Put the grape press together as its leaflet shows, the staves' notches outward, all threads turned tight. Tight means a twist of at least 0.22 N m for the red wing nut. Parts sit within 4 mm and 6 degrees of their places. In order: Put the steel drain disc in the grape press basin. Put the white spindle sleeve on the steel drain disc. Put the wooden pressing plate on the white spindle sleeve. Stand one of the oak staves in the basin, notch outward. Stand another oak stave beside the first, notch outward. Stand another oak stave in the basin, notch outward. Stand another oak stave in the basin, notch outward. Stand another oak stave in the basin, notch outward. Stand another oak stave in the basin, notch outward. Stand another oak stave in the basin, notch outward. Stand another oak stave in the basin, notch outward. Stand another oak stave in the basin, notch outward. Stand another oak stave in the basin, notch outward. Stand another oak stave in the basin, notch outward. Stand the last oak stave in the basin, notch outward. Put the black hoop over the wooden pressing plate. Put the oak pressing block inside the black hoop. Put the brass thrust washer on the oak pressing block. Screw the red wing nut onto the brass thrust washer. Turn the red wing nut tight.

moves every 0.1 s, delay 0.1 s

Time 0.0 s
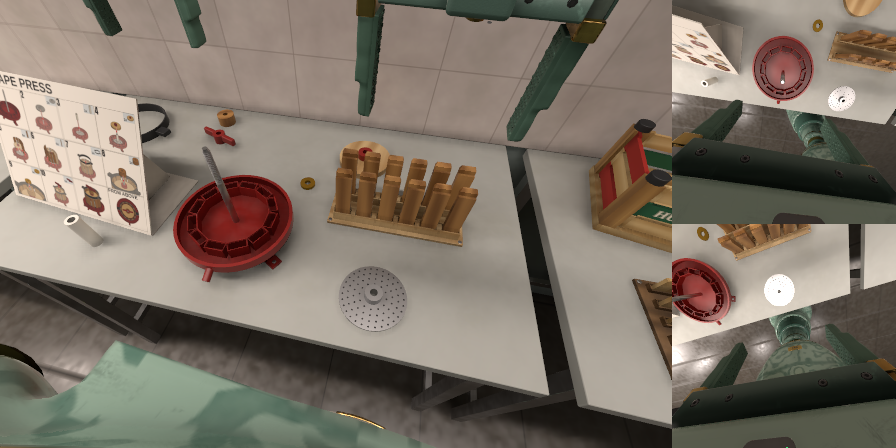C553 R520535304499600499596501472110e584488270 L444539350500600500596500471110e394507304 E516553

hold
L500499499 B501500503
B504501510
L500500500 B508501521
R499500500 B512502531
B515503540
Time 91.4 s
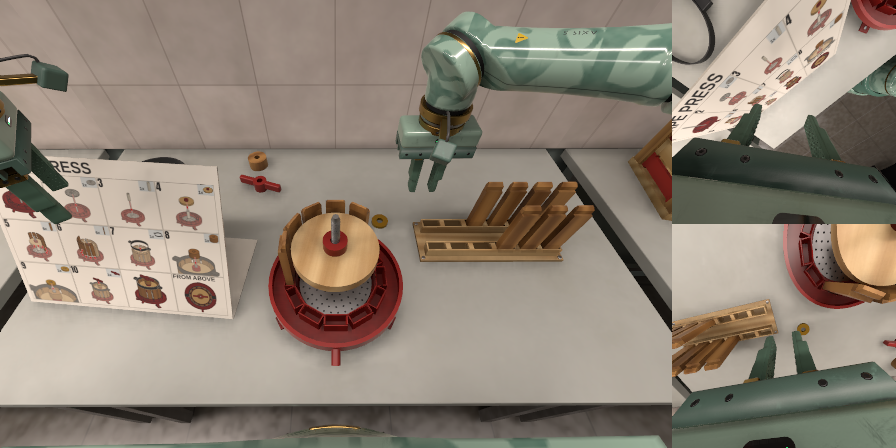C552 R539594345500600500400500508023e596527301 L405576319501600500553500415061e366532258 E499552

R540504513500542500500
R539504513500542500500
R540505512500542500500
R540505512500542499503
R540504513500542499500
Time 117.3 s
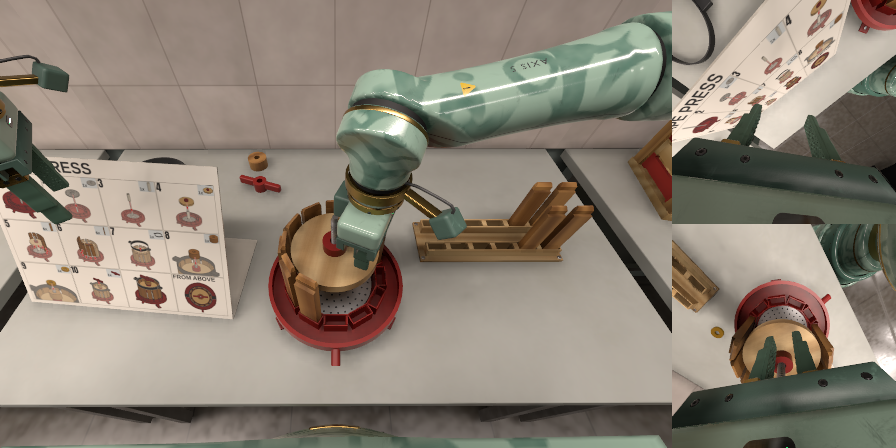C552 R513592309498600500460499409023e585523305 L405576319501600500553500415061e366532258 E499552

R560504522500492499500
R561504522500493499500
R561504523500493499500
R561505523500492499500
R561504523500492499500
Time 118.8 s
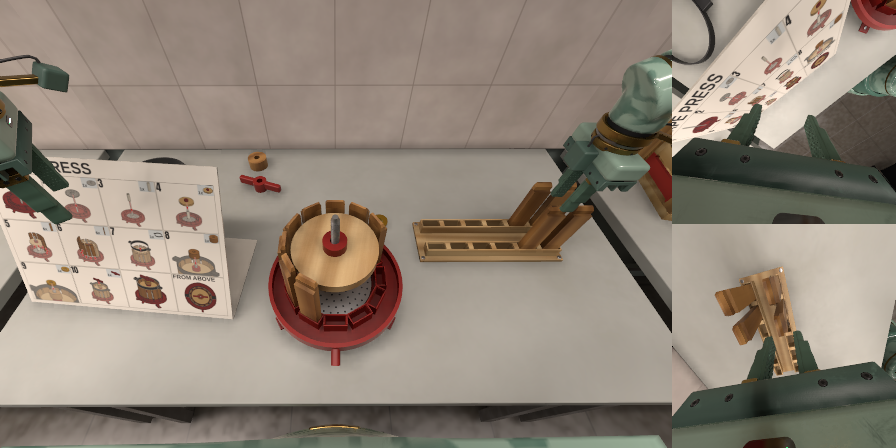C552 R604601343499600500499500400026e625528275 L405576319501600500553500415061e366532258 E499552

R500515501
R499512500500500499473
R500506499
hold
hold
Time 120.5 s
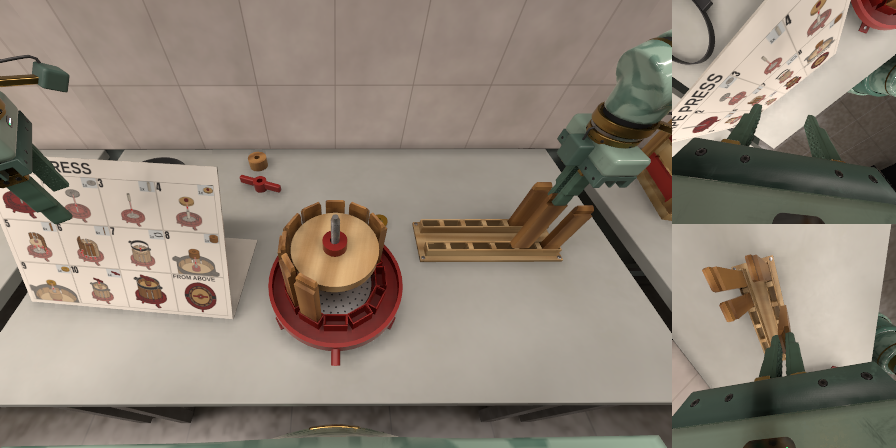C552 R591592336501600501499501400006e625524273 L405576319501600500553500415061e366532259 E499552

R442494467
R442495466499500501500
R442495466
R442495467e480492523
R442495467e475492527
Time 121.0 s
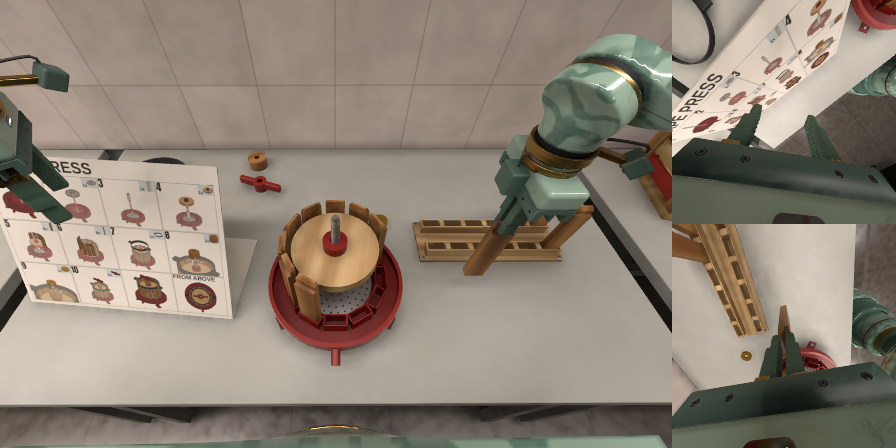C552 R560590318501600500499500400006e621522278 L405576319501600500553500415061e366532259 E499552

R442495467e470494530
R442495466e464494532
R442495467
R441495467
R442495469
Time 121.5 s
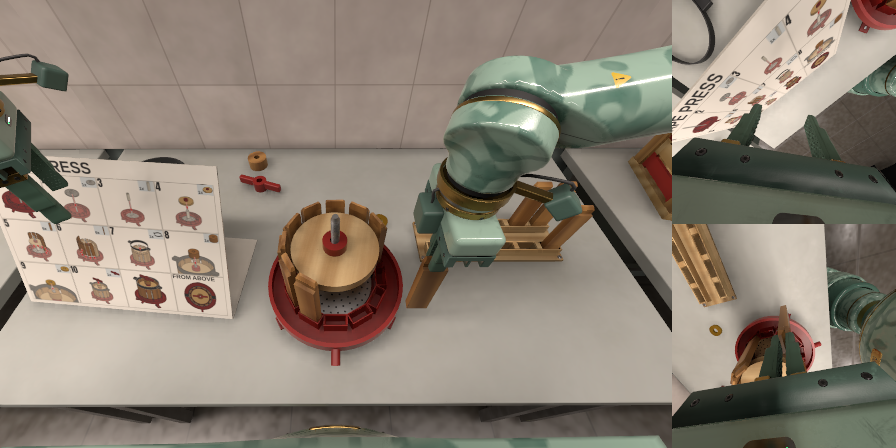C552 R530587301501600500499500400006e603517294 L405576319501600500553500415061e366532259 E499552

R442496471
R443497477499500501500
R452499489
R463501501
R480504510
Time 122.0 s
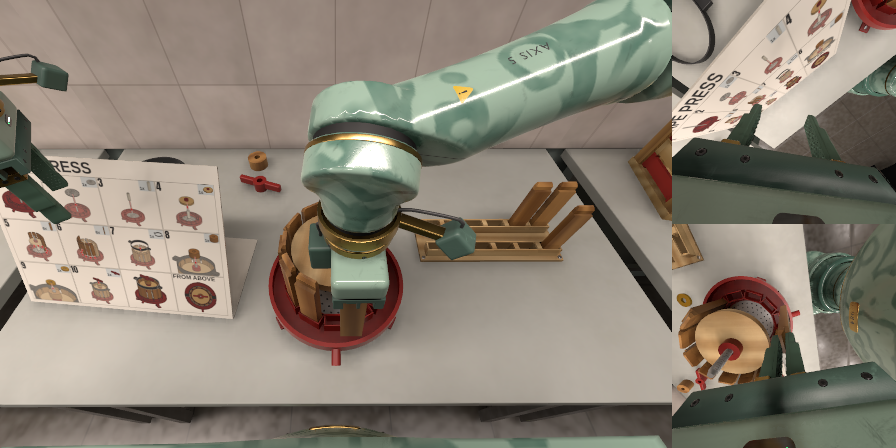C552 R502585290501600499500499400006e573517307 L405576319501600500553500415061e366532259 E499552

R493506513
R499506513
R500505511
R499503507
hold
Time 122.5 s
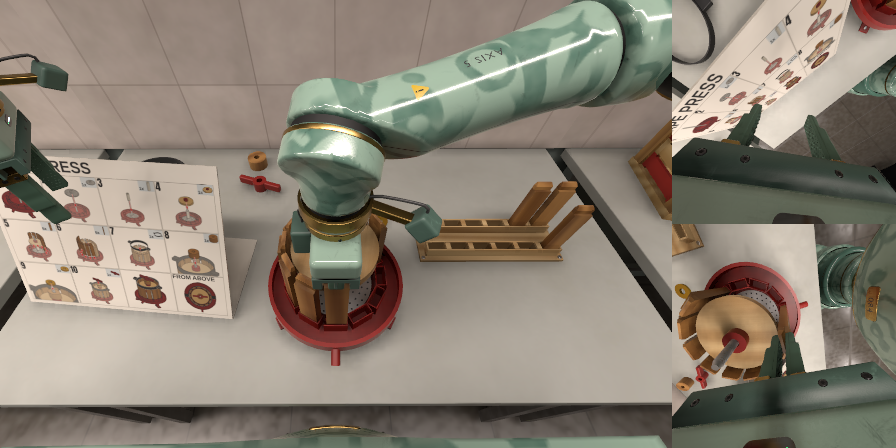C552 R499588296500600499500499400006e569519308 L405576319501600500553500415061e366532258 E499552

hold
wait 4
R500501500
R500503500
R499504499
R499505499
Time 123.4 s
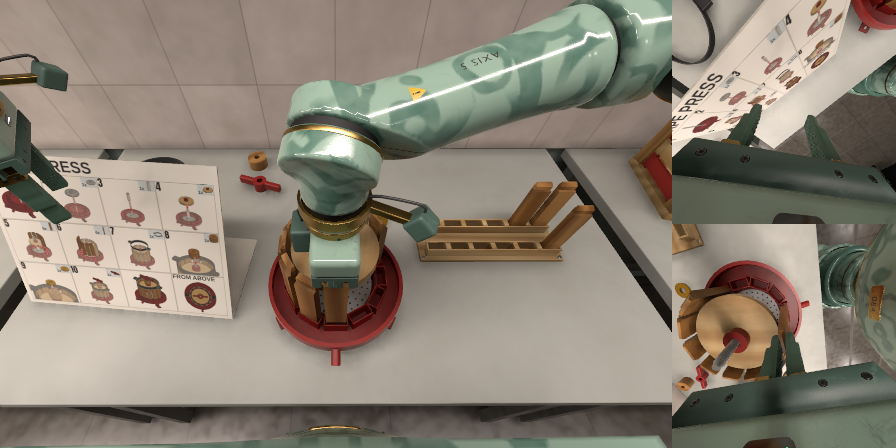C552 R498589297500600499500499400006e569519308 L405576319501600500553500415061e366532258 E499552

R500505499
R501505499
R501506500
R500506500
R500505499
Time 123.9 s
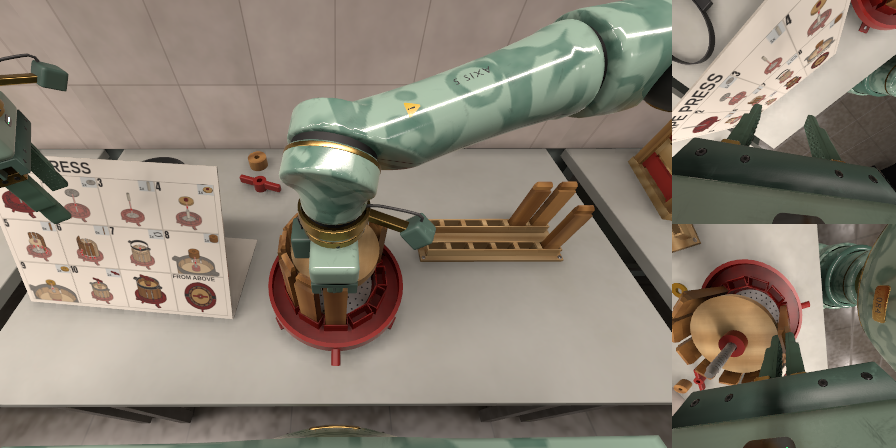C552 R498592297500600499500499400006e569521308 L405576319501600500553500415061e366532258 E499552

R500504499
R500505500
R500505500
R500505499
R501505499
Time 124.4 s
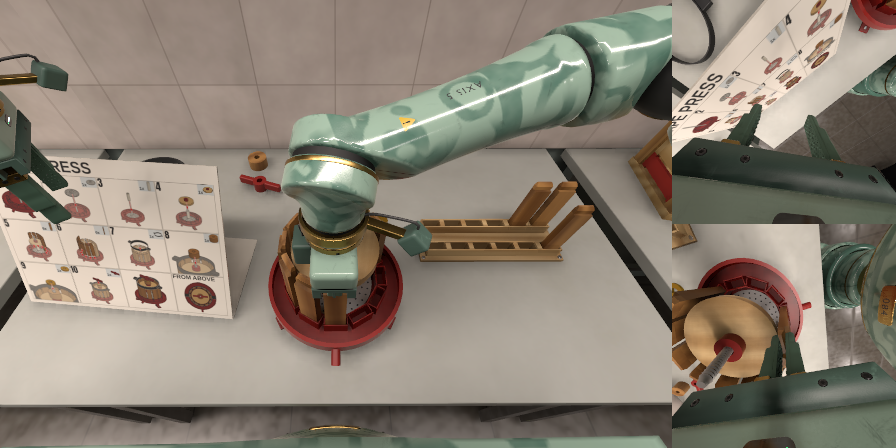C552 R498595297500600499500499400006e568523309 L405576319501600500553500415061e366532258 E499552

R501504500
hold
hold
hold
R500500499500499500517
hold
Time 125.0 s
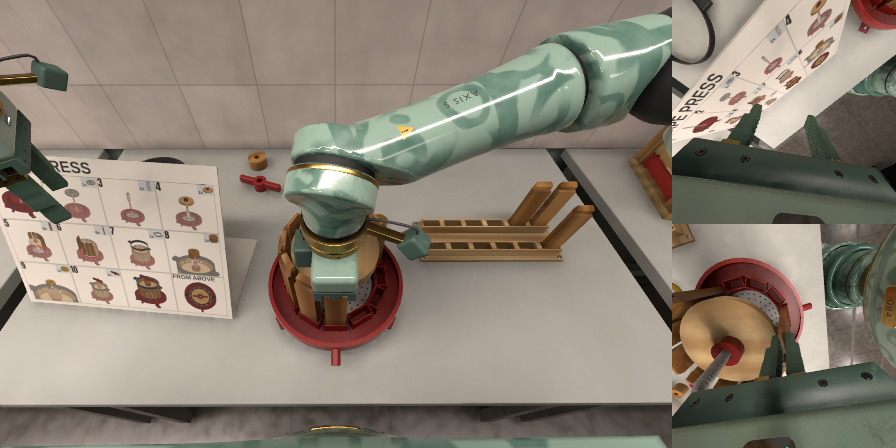C552 R498597297500600499500499400006e568524309 L405576319501600500553500415061e366532258 E499552

R500499499500500500500
hold
R500495500
R500487500
R507483504
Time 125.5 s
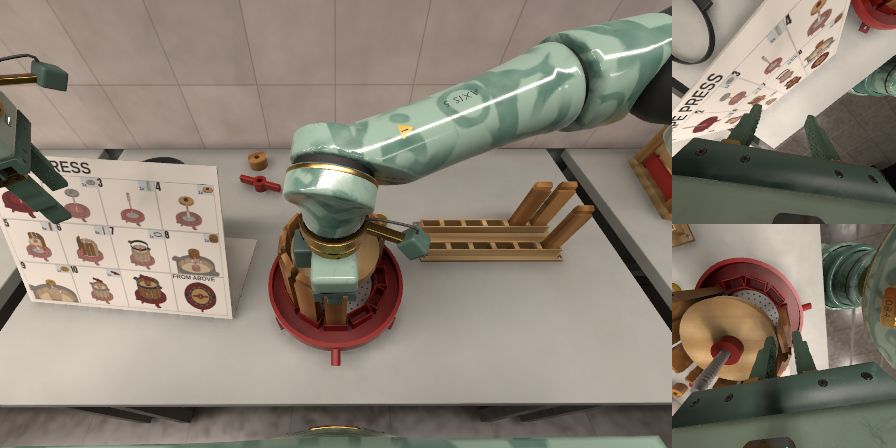C552 R498596297500600499500499400023e568524309 L405576319501600500553500415061e366532258 E499552

R520485511
R535491519
R547498526
R554503531
R555505531
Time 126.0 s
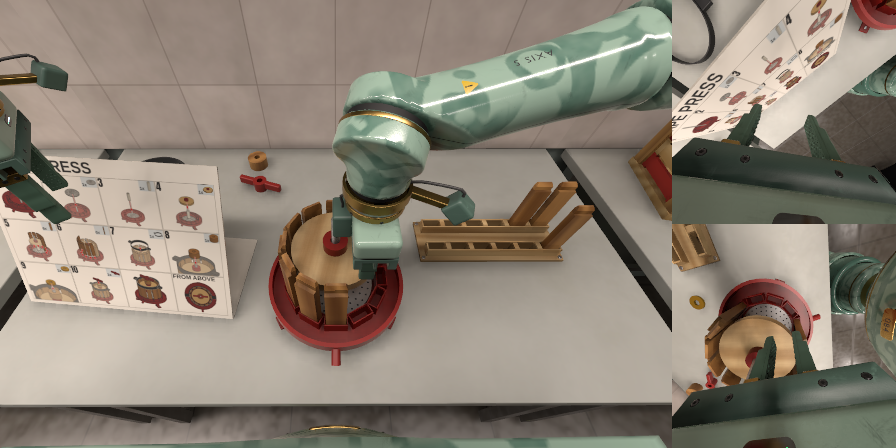C552 R512590305499600499500499400023e583519305 L405576319501600500553500415061e366532258 E499552

R555505532
R555504533
R555505532
R556505532
R556505533
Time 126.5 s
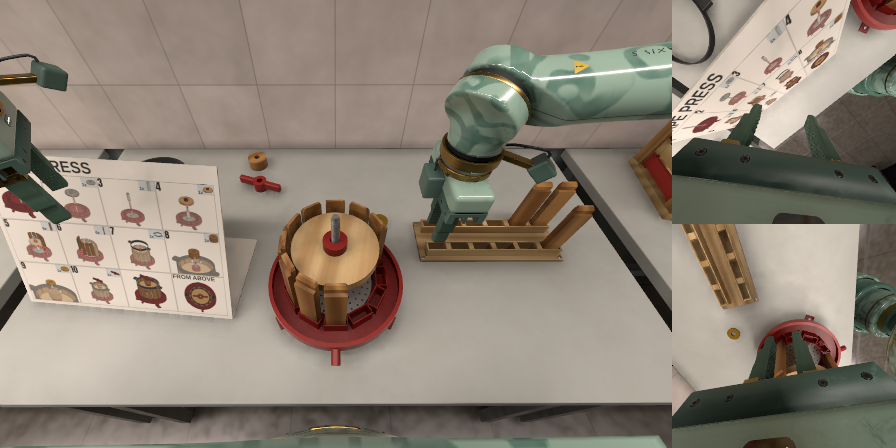C552 R541593322499600499500499400023e606521293 L405576319501600500553500415061e366532258 E499552

R555504533
R556504533
R556505533
R556505533
R556505533
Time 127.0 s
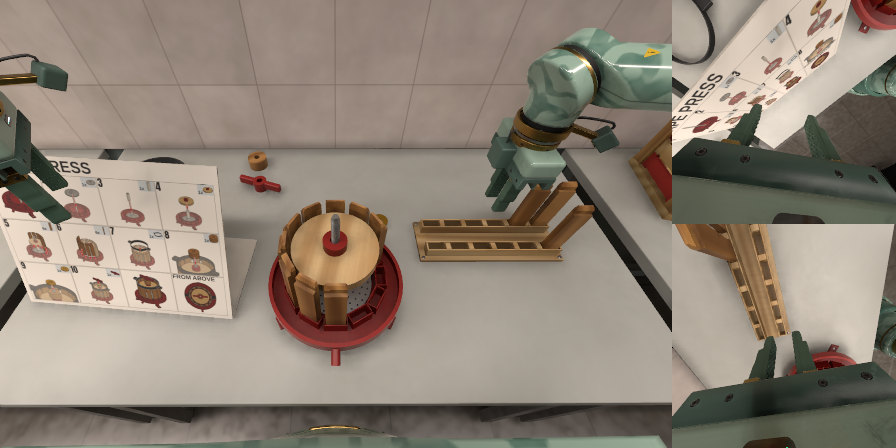C552 R571596340499600499500499400023e616523285 L405576319501600500553500415061e366532258 E499552

R555504532
R553504532
R545506527501500499503
R533510520
R520513513
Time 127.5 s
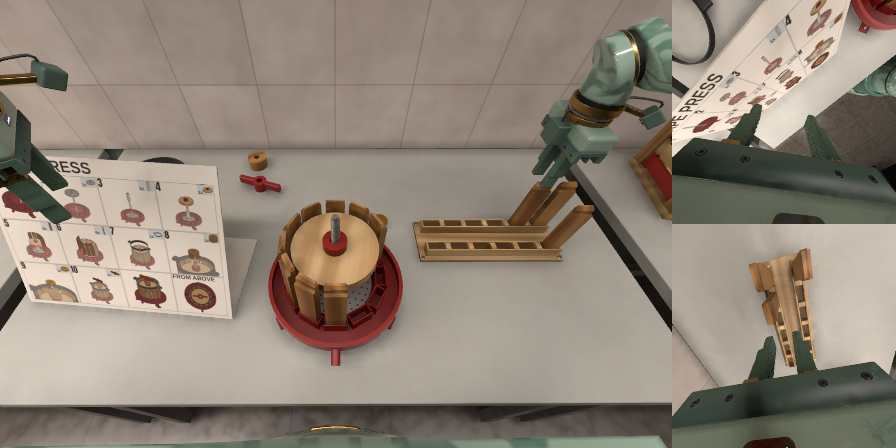C552 R599598356499600499500499400026e614527287 L405576319501600500553500415061e366532258 E499552

R509516506
R501516501
R500514500
R500509500501500500473
R500504500
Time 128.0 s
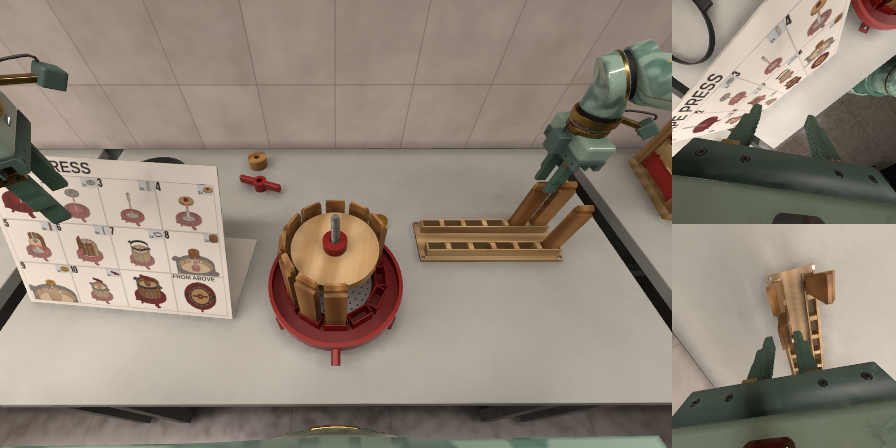C552 R604606359500600500500500400026e612532290 L405576319501600500553500415061e366532258 E499552

hold
hold
hold
hold
R500492500
R499483499
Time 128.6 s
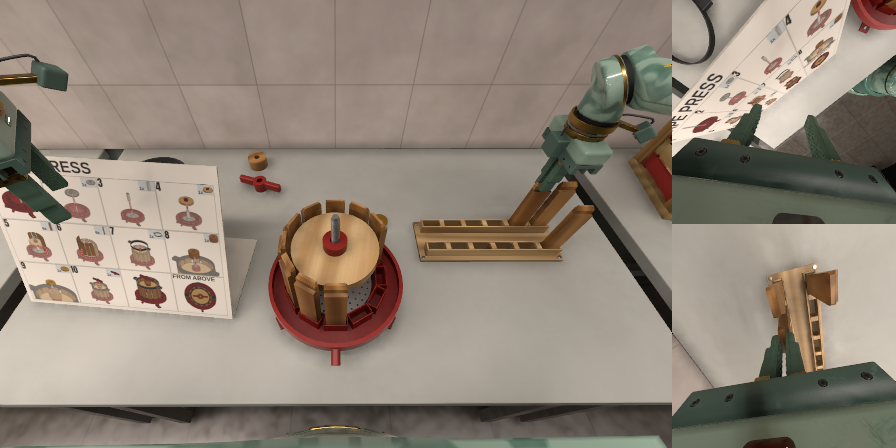C552 R604607360499600500500500400007e613532290 L405576319501600500553500415061e366532258 E499552

R496471497
R490465493500499500500
R476471483499496500500
R462483473499493500500e509484487
R453492467499492500500e508487488
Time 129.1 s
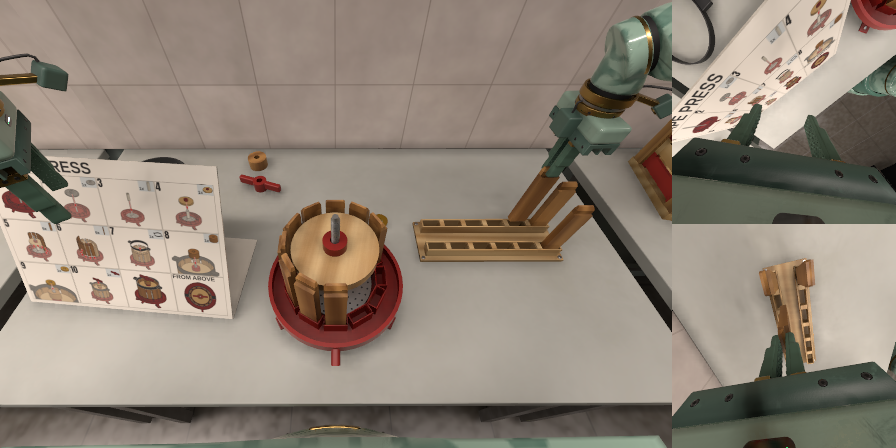C552 R597593355500600500504500400006e615525286 L405576319501600500553500415061e366532258 E499552

R449495464499492501500
R447495463499492501500
R447495463499492501500
R447495463499492501500
R448495463499491500500
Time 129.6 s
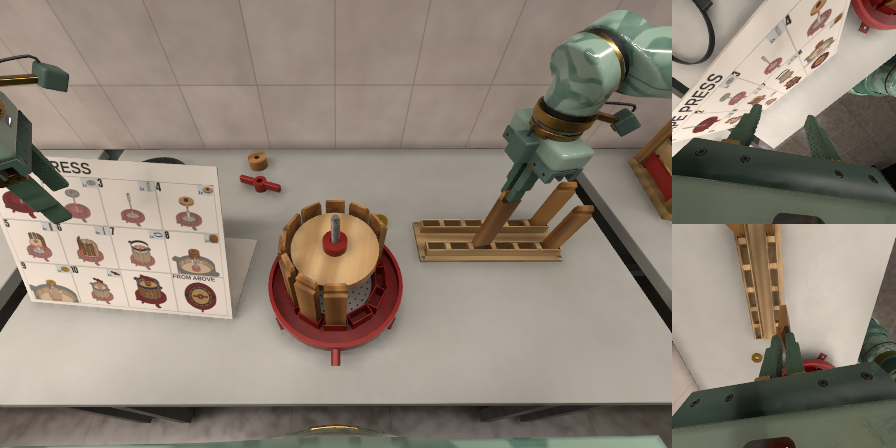C552 R570591336500600500519500402006e618520282 L405576319501600500553500415061e366532259 E499552

R448495463500491500500
R448496463499492501500
R447496463499492501500
R447496463499491501500
R447495463499491500500
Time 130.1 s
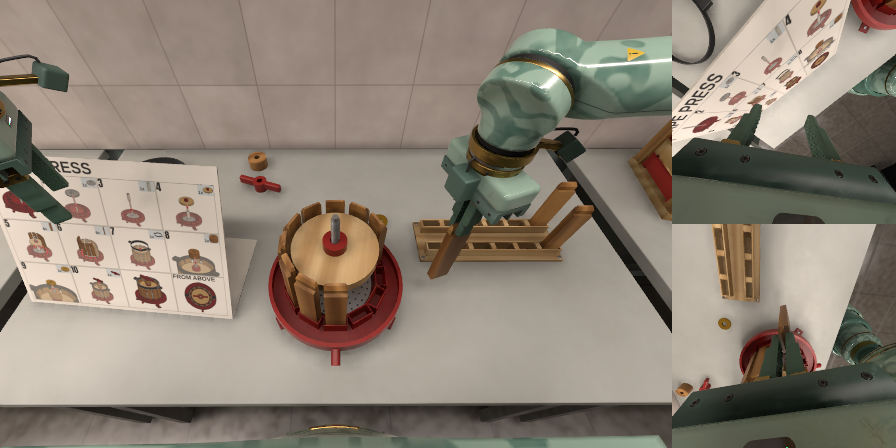C552 R542588316500600500534500406006e610518289 L405576319501600500553500415061e366532259 E499552

R448495464499492500500e461492524
R450496464499492501500e457493522
R453496467500492501500
R462497474500494501500
R472499482499496501500
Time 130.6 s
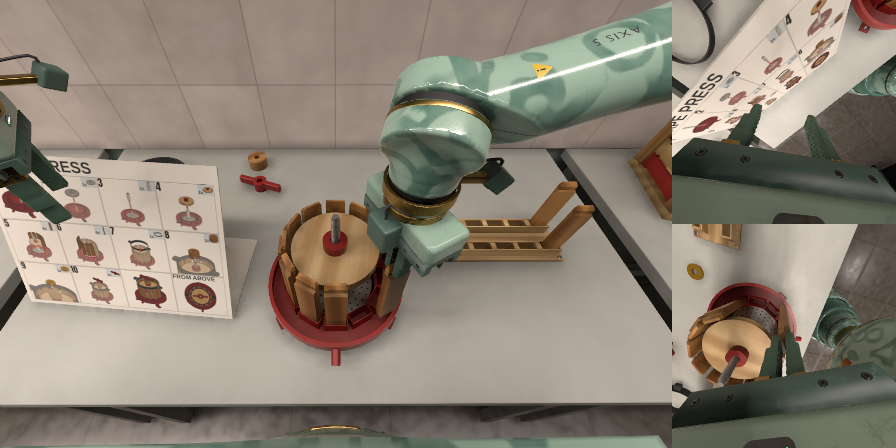C552 R517586298501600500548499412006e589514301 L405576319501600500553500415061e366532259 E499552

R482502495
R489505506
R493506510
R494505509
R496502506
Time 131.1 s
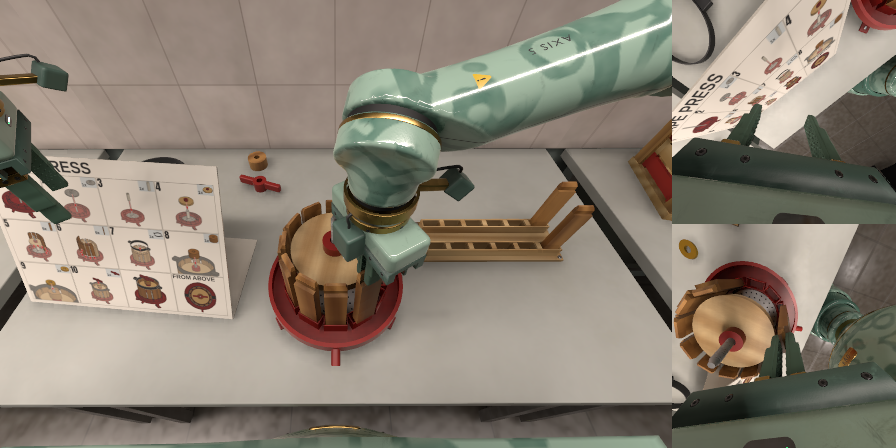C552 R509588298500600498550499413006e580515305 L405576319501600500553500415061e366532258 E499552

hold
R500500500
hold
R500500500
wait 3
R500501499
R500503499501499500500
